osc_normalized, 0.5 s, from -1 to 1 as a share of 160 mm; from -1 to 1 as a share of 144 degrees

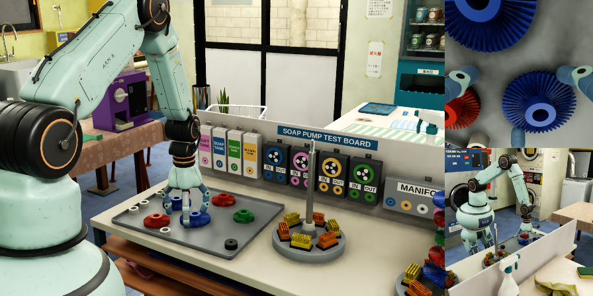R 457 78 771, 0 0 -100, 15 -99 0, 93, tips 0 -56 146, 47 26 146, -48 27 146. Base. Camera -434 -653 1359, 78 53 -33, 56 -83 -2

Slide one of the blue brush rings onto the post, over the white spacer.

[-0.001, -0.006, 0.147, 0.000, 0.000, 0.000, -0.28, 0.000, -0.002, -0.002, 0.038, 0.029, 0.001, -0.028, 0.020, 0.001, 0.000, 0.000, 0.000]
